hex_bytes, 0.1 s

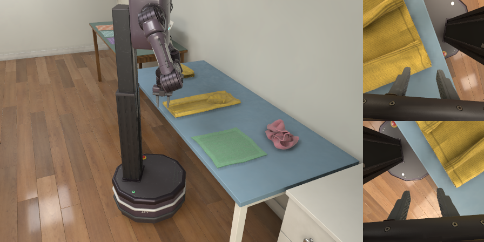R -90 830 1614, 0 100 0, 100 0 -6, 48. L -80 829 1771, 0 100 0, -100 0 6, 47. Base. Camera 1686, 1 50 87, 100 -2 0

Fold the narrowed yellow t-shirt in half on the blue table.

7FB80080180080080090F80580080080080080092B84A7A58C2
